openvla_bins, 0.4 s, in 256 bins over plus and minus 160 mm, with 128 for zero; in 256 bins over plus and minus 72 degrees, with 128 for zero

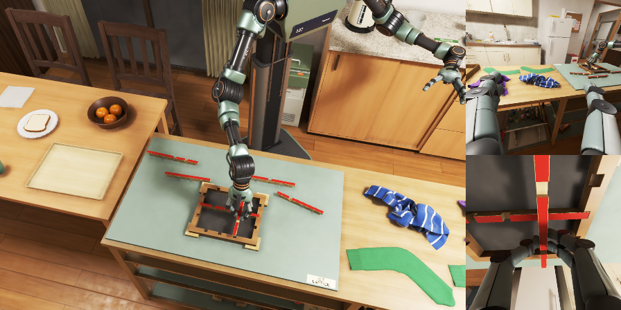R 24 228 1363, -4 80 60, 98 15 -14, 6, tips 0 -12 145, 12 11 147, -12 11 147. L 865 -250 1457, -45 77 -45, -89 -36 26, 126, tips 0 75 145, 12 -74 147, -12 -74 147. Base. Camera 1290, 0 -61 -80

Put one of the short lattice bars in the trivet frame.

129 128 128 128 128 128 0 128 127 129 128 129 129 128 128 128 128 128 128 128 128 128 255 128 128 128 128 128 128 128 128 128 128 128 128
